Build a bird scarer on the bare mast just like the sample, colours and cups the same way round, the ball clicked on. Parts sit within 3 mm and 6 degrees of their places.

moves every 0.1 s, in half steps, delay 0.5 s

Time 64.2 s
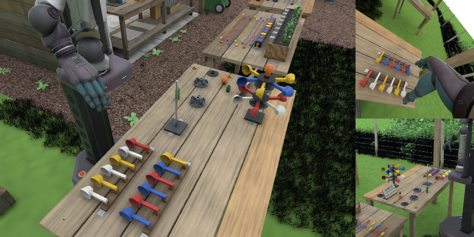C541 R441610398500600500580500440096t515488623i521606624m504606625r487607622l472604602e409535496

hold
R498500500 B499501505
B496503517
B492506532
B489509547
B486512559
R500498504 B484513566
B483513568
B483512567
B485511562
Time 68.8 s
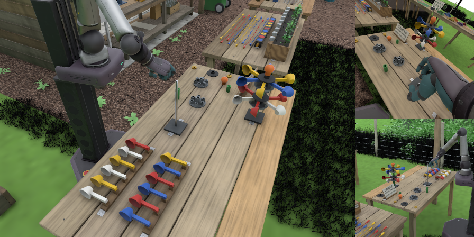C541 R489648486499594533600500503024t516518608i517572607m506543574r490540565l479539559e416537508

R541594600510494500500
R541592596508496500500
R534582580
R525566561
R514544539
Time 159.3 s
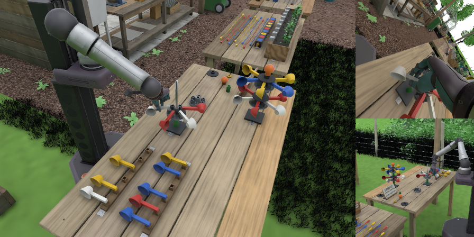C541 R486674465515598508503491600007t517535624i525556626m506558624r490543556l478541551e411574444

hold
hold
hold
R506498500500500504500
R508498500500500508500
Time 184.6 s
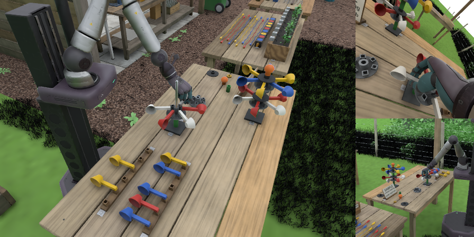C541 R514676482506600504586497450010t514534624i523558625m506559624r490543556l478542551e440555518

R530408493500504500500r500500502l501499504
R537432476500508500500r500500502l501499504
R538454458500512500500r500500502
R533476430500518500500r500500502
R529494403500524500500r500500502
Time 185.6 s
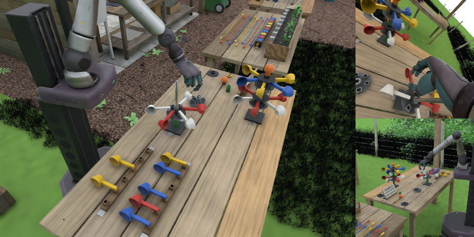C541 R523652476506600503582497443026t515526624i524568625m506567625r490540565l479539559e430545506

R473528361500536500500
R469528362500536500500
R465528362500534500500
R462526364500534500500
R458526364500534500500
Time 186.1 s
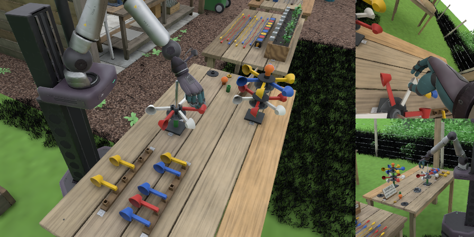C541 R523657449506600503566498425026t515526624i524568625m506567625r490540566l479539559e441548500

R456526364500534500500
R456526364500534500500
R454528366500534500500
R454526366500534498500
R452526366500534498500
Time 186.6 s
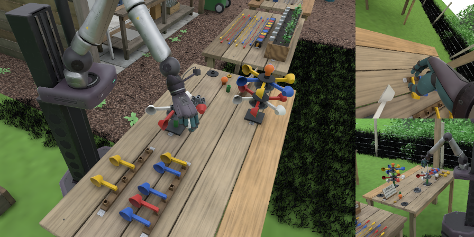C541 R517663420506600502546499411026t515526624i524568625m506567625r490540566l479539559e451552490

R452526366500534500500e532540417
R452528368500534500500e530544415
R452528368500534500500
R450528367500534500500
R450528369500534500500
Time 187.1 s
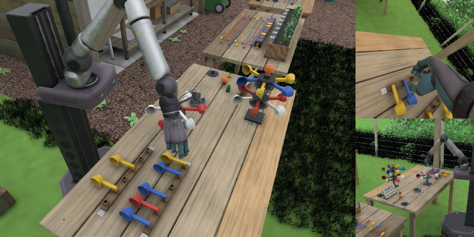C541 R508669393507600501523499403026t515526624i524568625m506567625r490540566l479539559e460558476

R452528374500532500500
R456526382498530498500
R463522402498524498500
R472516425498518500500
R482508455500512500500
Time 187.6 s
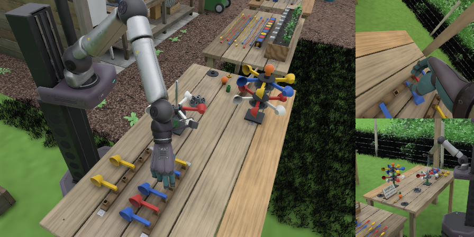C541 R499674365507600500499500400026t515526624i524568625m506567625r490540566l479539559e466567459

hold
hold
hold
hold
hold
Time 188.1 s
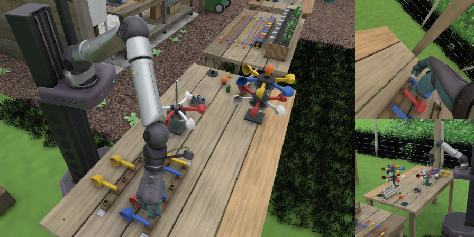C541 R491679344507600498481500402026t515526624i524568625m506567625r490540566l479539559e468578444

hold
R500498504
hold
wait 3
B499504500
B497514500
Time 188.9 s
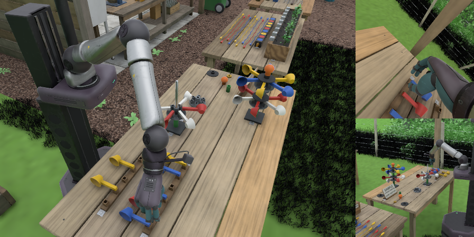C541 R491680342507600498479500402026t515526624i524568625m506567625r490540566l479539559e468580442

B494529500
B491543500
B490552500
B489556500
B489554500
B490548500
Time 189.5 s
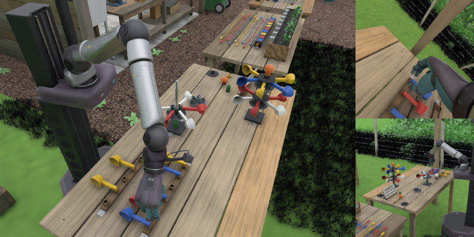C541 R491680344507600499479500402026t515526624i524568625m506567625r490540566l479539559e469580444

B492538500
B495524499
B498509500
hold
hold
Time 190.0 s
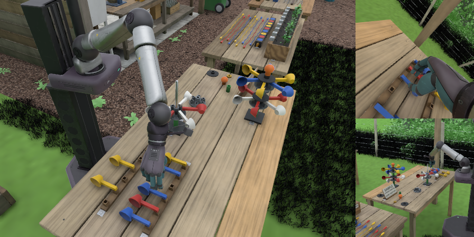C541 R492680373507600498479500402026t515526624i524568625m506567625r490540566l479539559e469580472

hold
hold
hold
hold
hold
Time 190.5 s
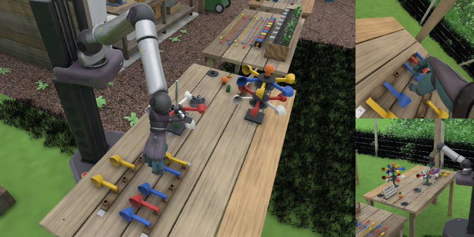C541 R492680384507600498479500402026t515526624i524568625m506567625r490540566l479539559e469580483

R493504484500506500500
R484508463500512500500
R473518433500520500500
R464524408500526500500
R459530394500528498500
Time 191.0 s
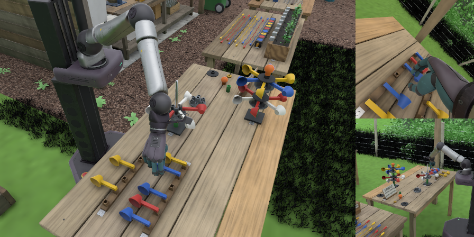C541 R492680384507600498479500402026t515526624i524568625m506567625r490540566l479539559e469580483

R457534390500526498500
R462532408500522500500
R471528431498516500500
R484518461498510500500
hold
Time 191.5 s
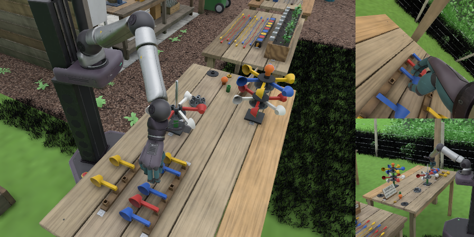C541 R489681377506600498472500404026t515526624i524568625m506567625r490540566l479539559e469586477

hold
hold
hold
R500508500
R502518500500502500500
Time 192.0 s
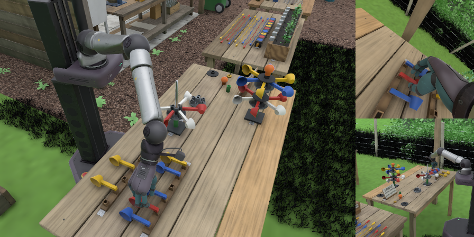C541 R482689357506600497456500410026t515526624i524568625m506567625r490540566l479539559e465601463

R502528498
R502532498t500504500i500495500m500495500
R500530500
R500522502i500495500m500495500
R500512502t500503500i500495500m500495500
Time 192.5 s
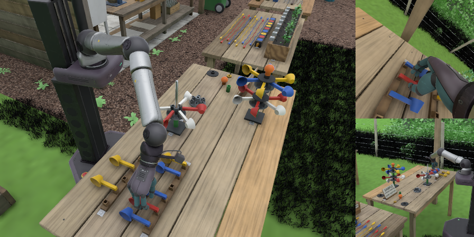C541 R482690356506600497455500411026t515526624i524568625m506567625r490540566l479539559e465602462

Rt500503500i500495500m500495500
Rt500503500i500495500m500495500
R498498502t500503501i500496500
Rt500503501m500499500
R498496502t500503499i499498499m500498499
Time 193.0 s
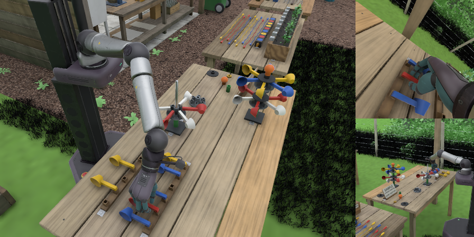C541 R482696356506600497454500411017t515530624i524562625m506562625r490540566l479539559e465607461

R498486504t501510496i499494498m500494497r500501498l500501498
R498472504t502517493i498491496m499491495r500500497l501500497
R496448504t502518493i498491496m499491495r500500497l501500497
R494430508t502519493i498490496m499490496r500500497l501501497
R493412520500504500500r500500497l501500498
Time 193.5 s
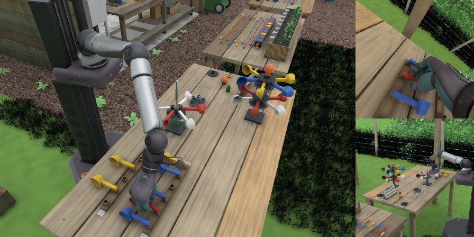C541 R482696356506600497454500411010t515533625i524557626m506557626r490540566l479539559e465608461

R490402536500510502500t502518494r500500497l500500498
R491402562500516502500r500500497l500500498
R488408584500520502500
R489424608500524504500r500501498l500501498
R488436624500524504500
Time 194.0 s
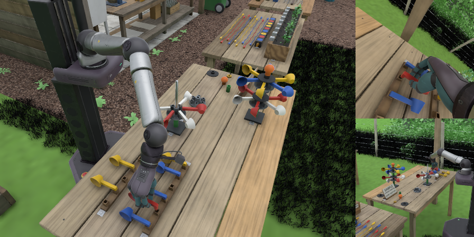C541 R482688356506600497454500411007t515534624i523556625m506556625r490540562l479540556e465603462

R487450636502526504500
R489460640502524504500r499501499l500501499
R489468642502524504500
R491472644502524504500
R491476644502522504500r500501499l500501499
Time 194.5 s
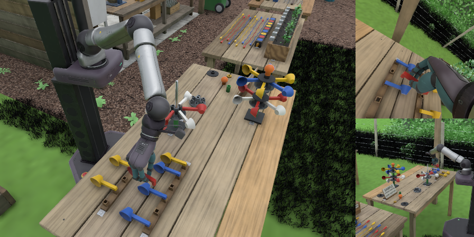C541 R480670371505600496444499417007t515534624i524556625m506555625r490541558l479540553e469587475

R493480644502522504500
R497482644502520504500
R499484644502520504500
R503486644502518502500
R505486644502518502500
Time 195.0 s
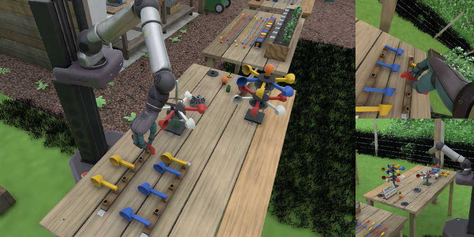C541 R478662399502600496430498428007t515534624i524556625m506555625r490542557l478541552e473575499

R509488645502516502500
R515490643502516502500
R523492641502514502500
R531496640502514502500
R540502636502512502500t501519493i498491497r500501500
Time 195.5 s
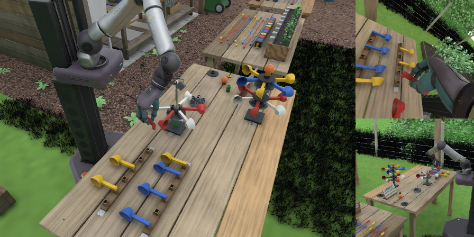C541 R478659429499600496421497438007t515534624i524556625m506555625r490542556l478542551e471569522

R550512629502510502500
R563526613
R569540595502504502500
R559548565
R540548538
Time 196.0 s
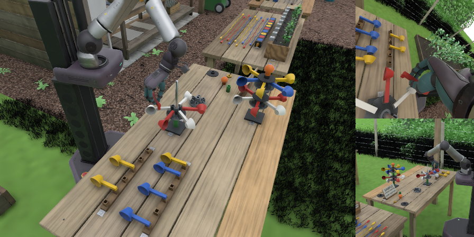C541 R483657458498600497415497447007t515534624i524556625m506555625r490542556l478542551e464565542

R519534515
R508518506
hold
hold
R498500498
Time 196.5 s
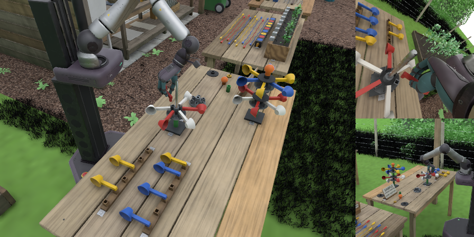C541 R495664479496600497413495450007t515534624i523556625m506556625r490543556l478542551e465571552

hold
hold
hold
R496500496
R496500494
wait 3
R496500498502500498500
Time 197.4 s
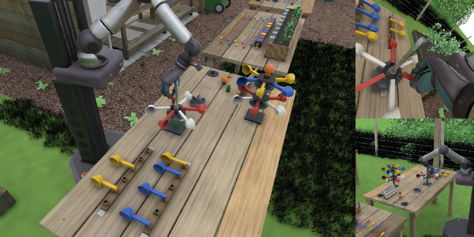C541 R497667480497600498413496450007t515534624i523556625m506556625r490543556l478542551e467574552

R496504496502498496500
R496508496
R496512498
R498516498502500498500
R498520498
R498522498
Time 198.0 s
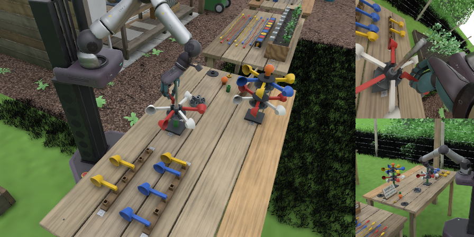C541 R497668480497600498413496450007t515534624i523556625m506556625r490543556l478542551e467574552

R496522498
R496520498500498500500
R496516496500494500500
R494508496500492500500
R494502498500492500500
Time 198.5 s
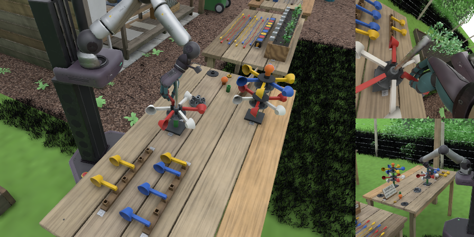C541 R497670479498600499414498450007t515534624i523556625m506556625r490543556l478542551e468574551

R494500498500494500500
hold
hold
hold
R496498498500496500500
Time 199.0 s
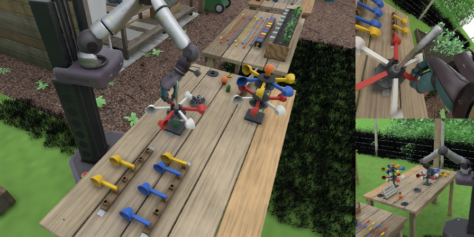C541 R497674479498600499415498448007t514534624i523556625m506556625r490543556l478542551e469576551

R494498496500494500500
R494498496500494500500
R496500498
hold
hold
hold
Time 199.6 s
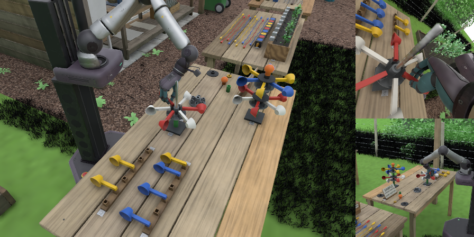C541 R496674479498600499416498445007t514534624i523556625m506556625r490543556l478542551e468576552

R498500498t501514495i499493497m500493496
R498502498t500505499i500498499m500497499
Rt500499500i500501500m500501500
R498498498t500497500i500503500m500503500
R498484498t500496500i500505500m500505500
R498468500t501491500i500511500m500512500r500498503l501498502
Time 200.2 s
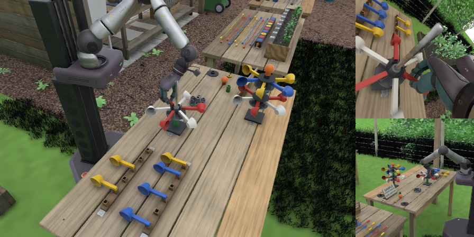C541 R496675479498600499418498443007t514534624i523556625m506556625r490543556l478542551e468575552

R500456502t501494500i500509500m500509500r500497504l501497504
R500456502500498500500t501498500r500498506l500498504
R500468500i500501500m500501500l500499503
Rr500500503
Rr500500502l501500502
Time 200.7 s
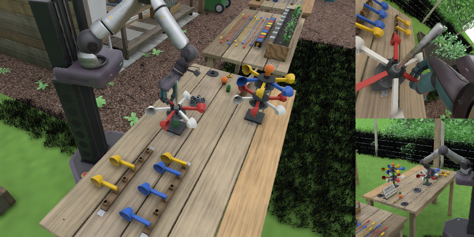C541 R496674478498600499418498443013t514531624i524559625m506559625r490543556l478542551e468575552

Rr500500502
Rr500500502l500500502
Rr500500502l500500502
Rt500499501i500502501m500499499
Rt500491502i499511503m499491494
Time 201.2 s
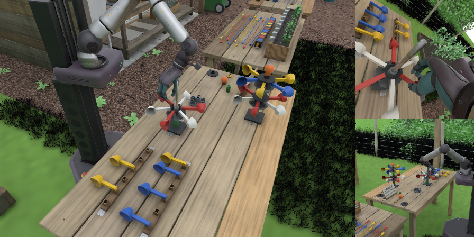C541 R496667479498600499418498442026t515526624i524567625m506568626r490540563l478539556e465571552

Rt499478502i496525502m499481478
Rt500468499i494532498m500479463
Rt500471497i494526496m500488461l500500501
Ri495514496m501495473
Rm501499488
Rm501499495
hold
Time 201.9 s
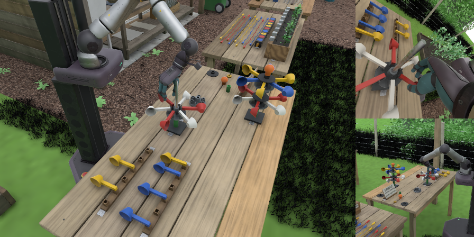C541 R496667479498600499418498442036t515517626i523580628m505557617r490540566l478539559e465571552

Rl501500500
hold
hold
hold
hold
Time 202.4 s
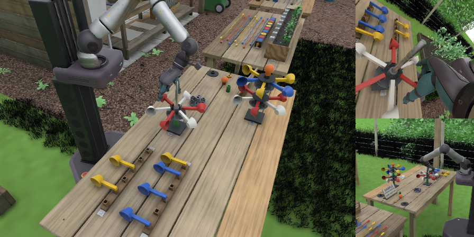C541 R496667479498600499418498442071t515488623i515605624m506544575r490540566l478539560e465571552

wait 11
R505502516498496498500t500509501i499485501
R516504537498490496500t500511501i499482498
R533510568494478494500t500513501i500485495
R548514592492468492500t500510496i501486483
R559520611490462490500t500511490i501489486
R564524619490458490500t501513483i501491490
R568528621491458488500t501510485i501498497
R570530622493460488500t499503496
R568532621493462488500t499504500i501495499m500500498r500500499l500500499
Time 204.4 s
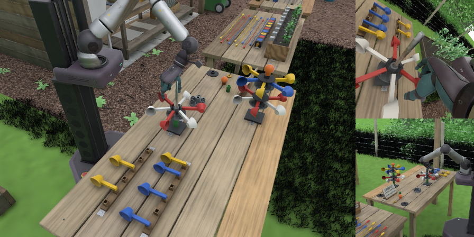C541 R499668484500600498421498438051t515499624i515587622m507544575r490540566l479539560e463571556

R568532621495462488500t500503499i500499500m500500499r500500501l500499500
R568534621495462488500t500504498i500496499m500500499r500500499l500500499
R568534621497462486500t501508496i501494498m500500497r500500497l500500498
R566534621497464486500t501500498i500501500m500500501r500500501l500500501
R566534621497464486500t501499499r500500502l500500501
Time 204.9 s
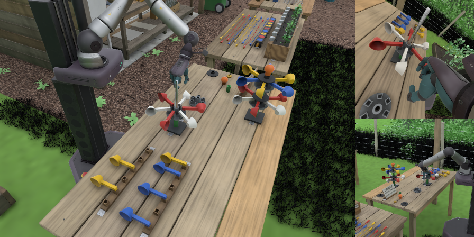C541 R513673507509599492442498419029t516516608i516575607m507544575r490540566l479539560e455576570

R566534621499462486500r500500502
R566534621499462486500
R566534619499462486500
R564534621501460486500
R564534621501458484500
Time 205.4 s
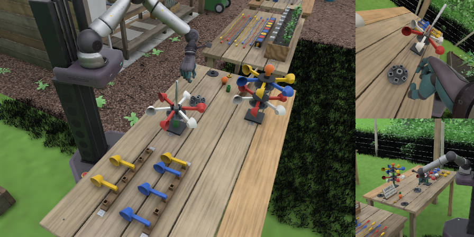C541 R528680532520598492465499406019t516523606i517569606m507544572r490540564l479539558e451584580

R564534621503458484500
R564534621503458484500
R562532619503456484500
R560532617505456484500
R557532609505456484500
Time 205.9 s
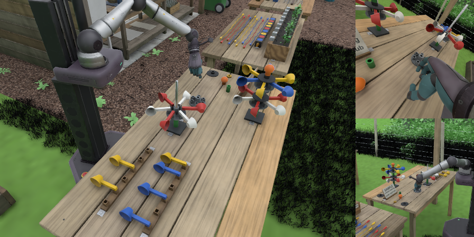C541 R543687558530595497491499400024t517520606i517574607m507544574r490540566l479539559e450595587

R546530590507464486500
R535526566505472488500
R520516537
R509506516502492496500
hold
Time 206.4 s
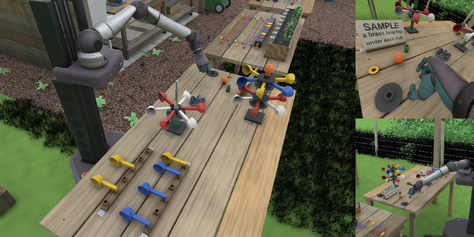C541 R557694583539592509521500402024t517520606i517574607m507544574r490540566l479539559e451607590

hold
hold
hold
hold
hold
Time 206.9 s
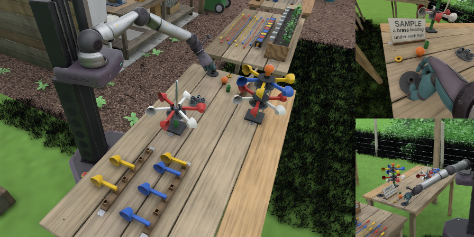C541 R564699597543588518539500408024t517520606i517574607m507544574r490540566l479539559e452615590

R498496498
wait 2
R500508498
R504518500
R506530500498500500500
R506534502t500505500i500495500
R504530502t501511500i501489501
R502522500i501489501
R500512500t501509500i501495500
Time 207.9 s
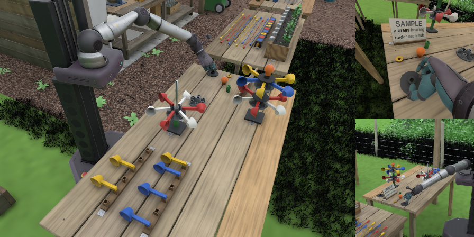C541 R564699597543588519539501408024t517520606i517574607m507544574r490540566l479539559e453615590

Rt500501500
Rt499497499i500497498m500500499r500500499
R498502498t499498498i500494498m500500497r500500497l501500497
Rt500501498i501494498
R498494498m500500497r500500497
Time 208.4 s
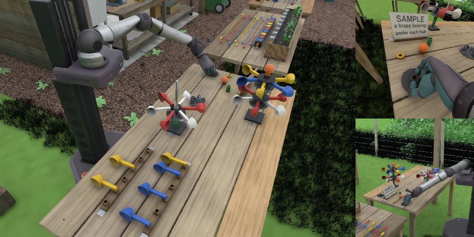C541 R566706598543589518539500408012t517528606i517565608m507544574r490540566l479539559e455621588

R498480498t501506499i501494499m500500497r500500497l501500498
R496462494t500506498m500500497r500500497l501500498
R489440475500506498500i501493498m500500497r500500497l500500498
R480426453500512498500m500500497r500500497l500500498
R471418427500518500500
